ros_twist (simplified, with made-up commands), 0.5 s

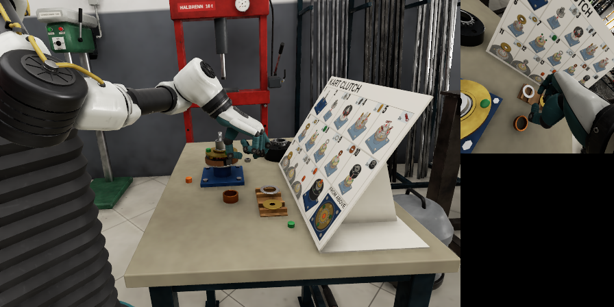R 362 -487 945, 0 1 -100, 64 -77 0, 13, tips 18 27 106, 17 66 108, 7 43 74, -10 40 66, -22 39 59. Base. Camera -140 -889 1185, 70 64 -32, 66 -75 -5

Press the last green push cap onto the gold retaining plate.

twist: {linear: {x: -0.066, y: -0.175, z: -0.056}, angular: {x: -0.01, y: 0.01, z: -1.13}}
gripper: {position: 0.013}
thumb: {thumb_x: 0.000, thumb_y: 0.000, thumb_z: 0.000}
index: {index_x: 0.000, index_y: 0.000, index_z: 0.000}
middle: {middle_x: 0.000, middle_y: 0.000, middle_z: 0.000}
ring: {ring_x: 0.000, ring_y: 0.000, ring_z: 0.000}
little: {little_x: 0.000, little_y: 0.000, little_z: 0.000}
cmd_vel: {linear: {x: 0.000, y: 0.000}, angular: {z: 0.000}}
